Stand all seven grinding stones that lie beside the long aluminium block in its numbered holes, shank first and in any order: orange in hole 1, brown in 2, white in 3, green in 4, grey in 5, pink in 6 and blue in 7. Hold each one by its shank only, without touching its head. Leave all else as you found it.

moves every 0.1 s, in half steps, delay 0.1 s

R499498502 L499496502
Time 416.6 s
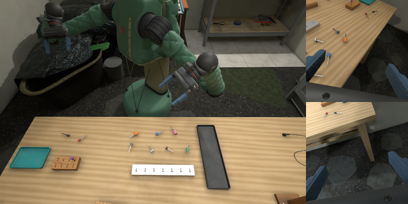C550 R368624442505567426401510502110e296661557 L510634368422552465461502592110e602705445

R499494502 L501492502
R501482504e501488498 L501482502e501484498
R501468504e502474501 L501470502e500470500
R501456504e500460500 L499456504e501458498
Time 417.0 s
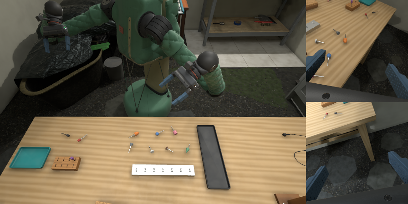C550 R368621442505567426401510502110e296660556 L510632368422552465461502592110e603704445

R499448502e499456496 L499446504e503452490
R499446502e500454494 L499444502e503448488
R499450502e501458496 L501450502e502452494
R501454502e501460498 L501452502e501456496
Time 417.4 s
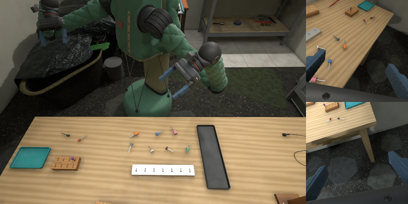C550 R368611442505567426401510502110e295650556 L510622368422552465461502592110e603695444

R501452502e501458498 L499452504e499454496
R501454504e500458500 L499454504e501454498
R499458504e502462501 L501458504e500458500
R499456504e501462498 L501454502e501456496
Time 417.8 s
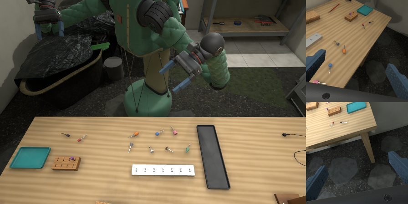C550 R368602442505567426401510502110e295641556 L510613368422552465461502592110e603686444

R499458502e502464499 L499456502e501458498
R501458502e502462499 L499456502e501458498
R501458502e502462501 L501456504e500458500
R501462504e503464503 L501462504e498460506
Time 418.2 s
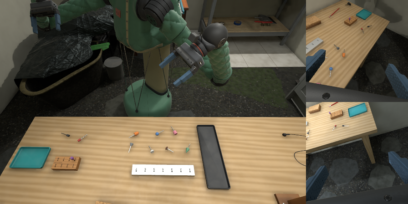C550 R368593442505567426401510502110e296632556 L510604368422552465461502592110e603677444

R499476504e503478505 L499476502e498472508
L499490502
hold
hold
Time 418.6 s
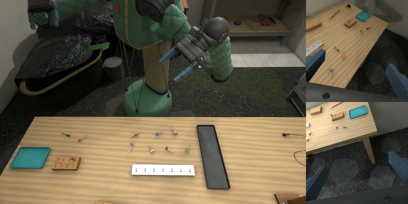C550 R368590442505567426401510502110e296627557 L510600368422552465461502592110e602671446

hold
hold
R501496504
L499494504
L495492505499502502500
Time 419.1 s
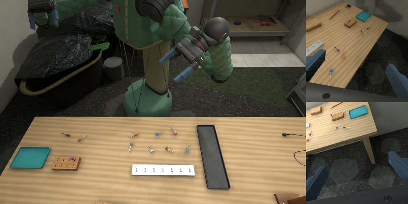C550 R368590442505567426401510502110e296627557 L510600368422552465461502592110e602671446

L488490505498504506500e502496494
L484486506498506508500e504494495
L481482507497508510500e504492493
L475478509497508512500e503492490
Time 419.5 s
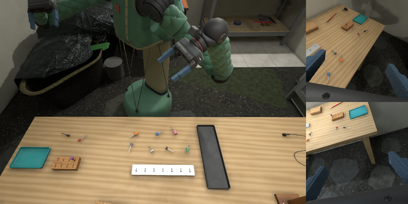C550 R368590442505567426401510502110e296627557 L507599369419548467464502593110e603671445

L470476510496510513500e503492490
L468470512498512514500e504490487
L465468513497512518500e504488487
L461464514498512520500e504490487
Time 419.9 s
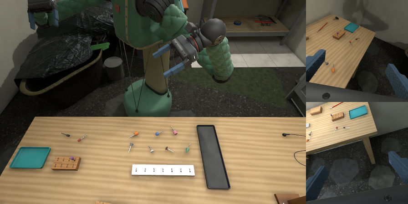C550 R368590442505567426401510502110e296627557 L501594370412540473471500596110e603669443

L460460516498514522500e504488485
L458456515499514525500e504486485
L458454517501514527500e504488485
L460448518502514530500e503486482
